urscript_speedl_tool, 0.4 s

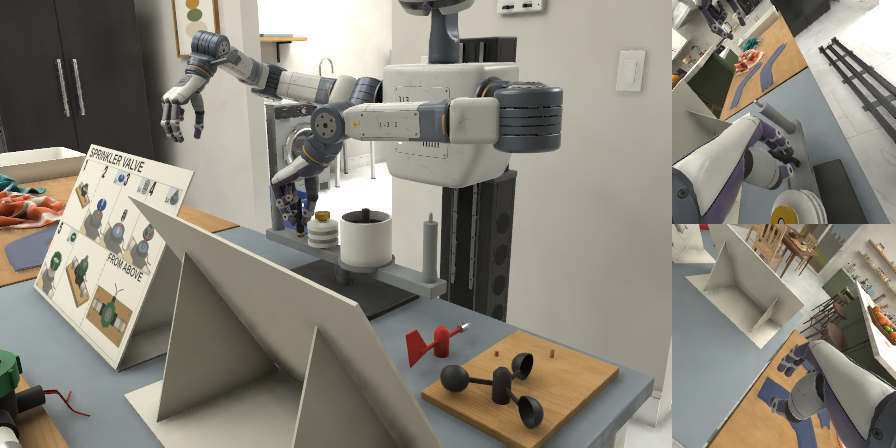R -352 164 1292, 0 100 0, -61 0 -79, 37, tips 15 21 124, 24 73 125, 7 73 125, -10 40 66, -22 39 59. L -80 304 1047, 0 100 0, 82 0 -57, 8, tips 15 -35 124, 24 -58 126, 6 -57 125, -10 -43 56, -22 -42 51. Camera 417, -1 29 96, 100 3 0

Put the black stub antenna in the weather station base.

speedl(in_tool([0.000, 0.000, 0.000, 0.00, 0.00, 0.00]), a=5) # right
rq_move(155) # right
set_thumb([0.000, 0.000, 0.000]) # right
set_index([0.000, 0.000, 0.000]) # right
set_middle([0.000, 0.000, 0.000]) # right
set_ring([0.000, 0.000, 0.000]) # right
set_little([0.000, 0.000, 0.000]) # right
speedl(in_tool([0.000, 0.001, 0.000, -0.01, 0.01, 1.53]), a=5) # left
rq_move(255) # left
set_thumb([-0.003, 0.016, 0.004]) # left
set_index([0.001, -0.006, 0.002]) # left
set_middle([0.001, -0.005, 0.002]) # left
set_ring([0.000, 0.000, 0.000]) # left
set_little([0.000, 0.000, 0.000]) # left
